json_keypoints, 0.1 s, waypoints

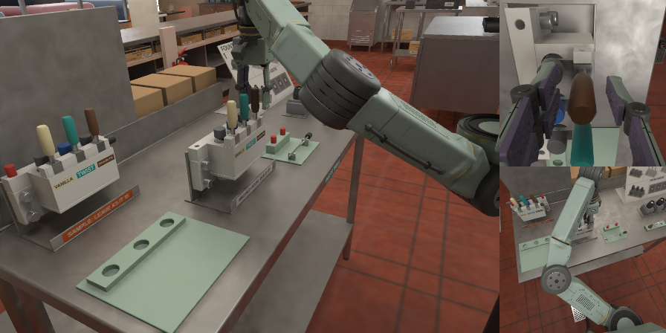R 727 34 214, 0 0 -100, -99 -13 0, 44. Base. Camera 236 731 481, 53 -71 -47, -81 -58 -3
{"arm": {"points": [727.1, 34.6, 333.9, 759.2, 38.5, 214.0, 695.6, 30.3, 213.8]}, "base": [0.0, 0.0, 0.000]}

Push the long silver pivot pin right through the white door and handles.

{"arm": {"points": [726.1, 34.2, 333.8, 759.1, 37.8, 214.0, 694.3, 30.1, 213.7]}, "base": [-0.1, 0.0, 0.000]}
